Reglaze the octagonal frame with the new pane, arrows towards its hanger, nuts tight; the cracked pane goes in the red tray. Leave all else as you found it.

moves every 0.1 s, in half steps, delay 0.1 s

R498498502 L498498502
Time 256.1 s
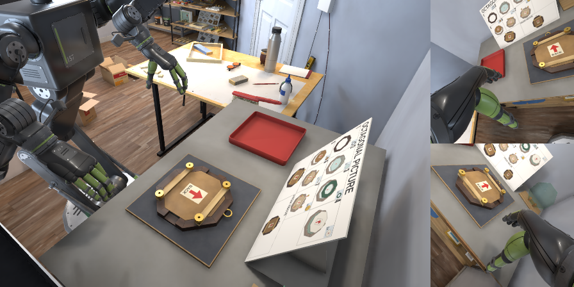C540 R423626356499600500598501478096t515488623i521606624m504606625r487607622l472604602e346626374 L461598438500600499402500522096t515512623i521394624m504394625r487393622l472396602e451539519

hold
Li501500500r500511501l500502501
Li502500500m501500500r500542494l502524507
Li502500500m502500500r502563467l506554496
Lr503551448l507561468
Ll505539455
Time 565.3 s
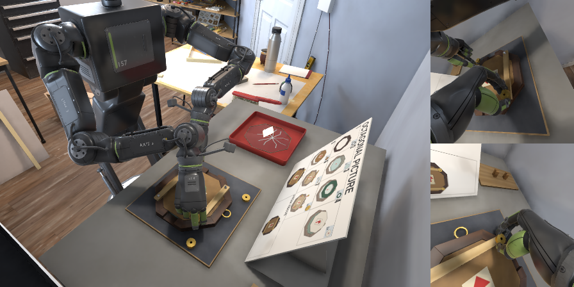C540 R492647349500600500506500400014t510532624i524559625m506563625r490542556l478542551e416617384 L484646397501600500527500596015t516468624i523436625m506439624r490457556l478458551e527591487

Rt510526490
hold
Rt507517494i498492497m500491496 Lt500484495i499510497m499508497
R500498502t501504499i499498499m500498499 Lt500496499i500502499m500502499
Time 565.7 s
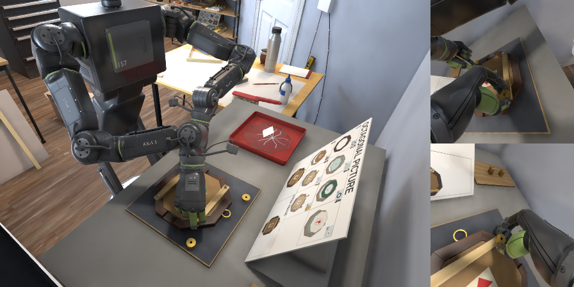C540 R492647349499600500502500400014t511532624i524560625m506563625r490542556l478542551e417617384 L484646397501600500529500596015t516468624i523436625m506439624r489457556l478458551e527591487

Rt499499500i500501500m500501500 Lt500501500i500498500m500498500
Rt500497500i500503500m500503500 Lt500503500i500497500m501496500
Rt501494500i500507500m500506500r500500501l500500501 Lt499507500i500494500m500493500r500500501l500500501
Rt503491500i500510500m500509500r500500503l501498503 Lt499509500i500493500m500492500r500501502l501502503
Rt504494500i499509500m500506500r500499503l501497504 Lt499506500i500496500r500502506l501503504
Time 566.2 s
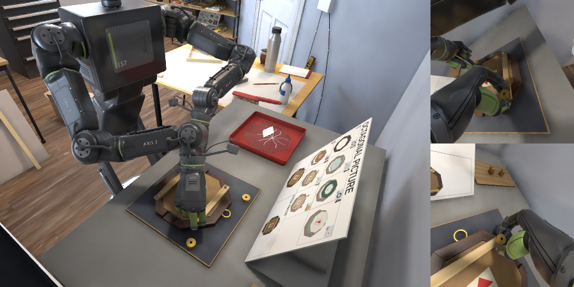C540 R492647349499600500502500400022t510528624i524564625m506567625r490542556l478542551e418617384 L484646398500600500529500596023t516472624i523432625m507435625r489457556l478458551e527591487

Ri499504500m500501500r500498507l500499504 Li501500500r500501504l501502505
Rl500499502 Ll500501504
Rt501500501r500500504l500500502 Li500501500r500500502l500500503
R498488500500496500500r500500502 L500490500500498500500
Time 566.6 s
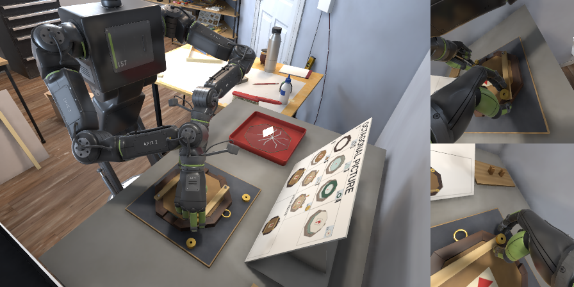C540 R492647349499600500502500400034t514523624i523571625m506572625r490540563l478540556e418617384 L484646398500600500529500596034t515478624i524429625m506429625r490459561l478461557e527591487

R498462498500486500500r500500502l500500502 L506468497500494500500r500500502l501500502
R497446492500468500500 L519454490500484500500r500500502
R494462483500440500500l500500502e452486459 L547462475500462498500r500500502
R490484477500418500500e429488452 L571478459500442498500
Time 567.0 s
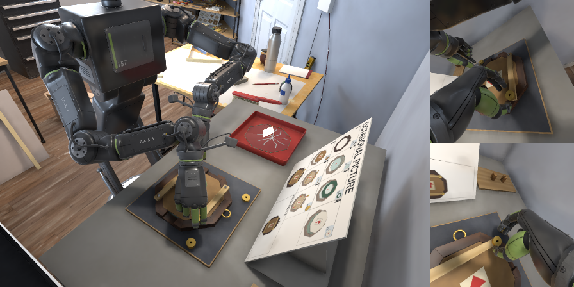C540 R492642348499600500509500400034t515522625i523571625m506571625r490540565l478540557e416615382 L485642397500600500526500597034t515478624i524429625m506429625r490459563l479461559e528588487

R489494475500408500500l501500501 L582488450500430500500r500500501
R491494475500404498500 L586494449500428500500r500501501
R493494475502404498500 L590496449500428498500
R493494475502406498500 L590494451500428498500e472492443
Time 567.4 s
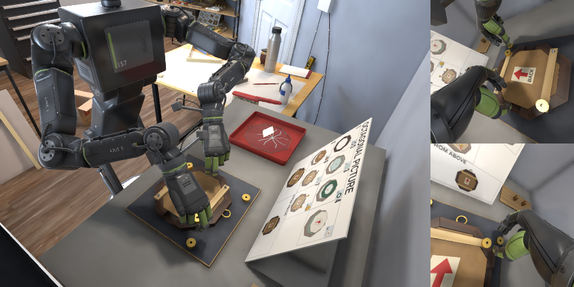C540 R490639343498600500571501429034t515522625i523571625m506571625r490540566l479540559e401612372 L502638386500600501476499597034t515478624i523429625m506429625r490459565l479461559e525588482

R493492475500406498500 L588494451498428498500e466488438
R491496475500406498500 L586498453498430498500e459490435
R492506477500410498500 L573514462500438498500
R496518483500424498500 L555528472500454498500
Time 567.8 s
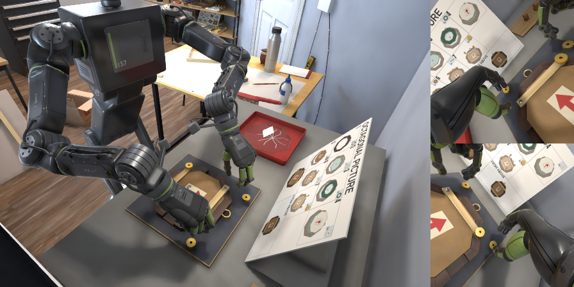C540 R489639337498600500600502491034t515522625i523571625m506571625r490540566l479540559e398605367 L521637375500600501431499572034t515478624i523429625m506429625r490460566l479461559e518586469

R497534494500456498500 L530536487498474498500
R498540500500484500500 L510534499
R498524504 L502520504
R498504504498498500500
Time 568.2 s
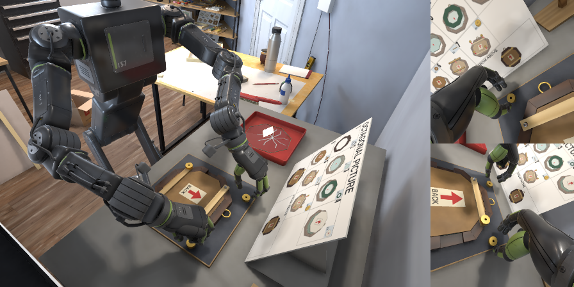C540 R488646334499600501596501527034t515522625i523571625m506571625r490540566l479540559e405602367 L529644371500600501416500555034t515478624i523429625m506429625r490460566l479461559e512588462

hold
hold
R500514504 L498516504
R500530504 L498532504
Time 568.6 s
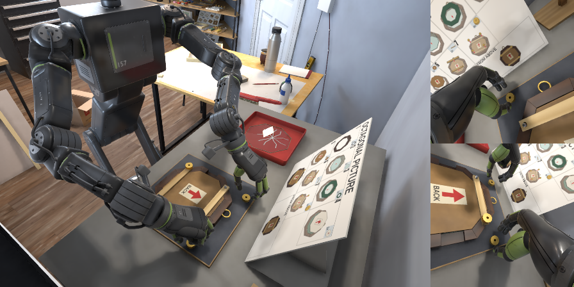C540 R488647334499600500596501528034t515522625i523571625m506571625r490540566l479540559e405602367 L529645371501600501417500555034t515478624i523429625m506429625r490460566l479461559e511589462

R498534504 L498534504
R498524504 L500524504
R500512504 L500512504
hold
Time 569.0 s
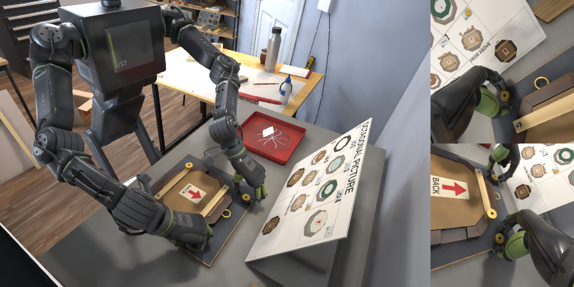C540 R487653334499600500596501528034t515522625i523571625m506571625r490540566l479540559e405604369 L528652371501600501417500555034t515478624i523429625m506429625r490460566l479461559e509592462

hold
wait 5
Rt500506500i500496500m500495500 Lt500496500i500505500m500504500
hold
Rt500506500m500495500 Li500505500
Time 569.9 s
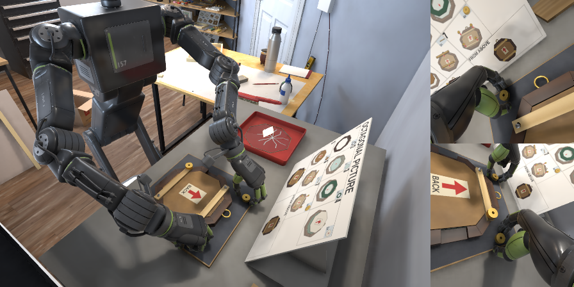C540 R488654334499600500596501528032t515524625i523570625m506570625r490540566l479540559e406604369 L528652371501600501417500555032t515477624i523430625m506429625r490460566l479461559e509592462

Rt500506500i500496501m500495500 Lt500497500i500505500m500504500
Rm500495500 Lt500497500i500505500
Rt500505500i500495500m500495500 Lt500497500i500505500m500504500
Rt500502499i500498499m500499499 Lt500497500i500505500m500504500
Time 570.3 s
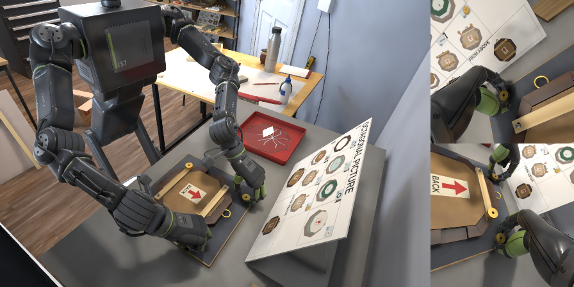C540 R488654334499600500596501528020t515530625i523566626m506564626r490540566l479540559e406604369 L528652371501600501417500555022t515473624i524437625m506435625r490460566l479461559e509592462

Rt501508497i500495498m500497498r500500499 Lt500501501i500500499m500504501
Rt501515495i499493498m500494497r500500497l500500498 Lt499500500i500502499m500499500
Rt502517495i499492498m500493497 L497498506t500493498i499504499m500501499
Rt501513497i499493499m500494498r500500497l501500497 Lt501487497i499507499m500503498r500500497l500500497
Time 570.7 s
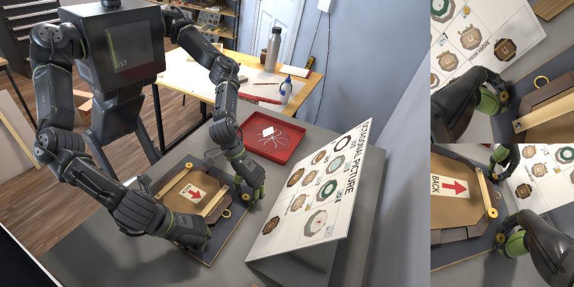C540 R488654334499600500596501528018t515531624i524564625m506563625r490540566l479540559e406604369 L528652371501600501417500555020t515473625i524438625m506438626r490460566l479461559e509592462

Rt501512497i499493498r500500497 Lt501490498i499505499l501500497
R500482504l501501498 L502490504t501490497i499506498m500505498r500500497
R500458504r500500497l500500498 L502474504t501489497i499507498r500500497l501499497
R490440515500486500500 L500456502500498500500t501488497i499508498m500506498
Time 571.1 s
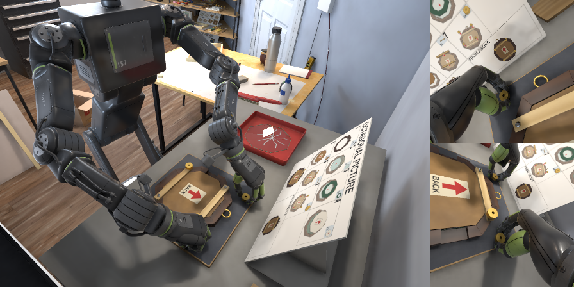C540 R488653334499600500596501528017t515532625i524564626m506563625r490540561l479540556e405604369 L528652371501600501417500555017t515470624i524439626m506437625r490460563l479461557e510592462

R474436535500460500500r500500497l500500498 L496440504500496500500r500500497l500500498e509468495
R458450556500434500500t501513496l500501498 L485442508500482500500t502488497r500499497l500500498
R446472573500412500500t502515495i498492498m500493497r500501498l500501498 L468460517500456500500
R439492580502400502500t502517494m500492497l500501498 L454480519500438500500t502487497r500499498l500499498e463482456
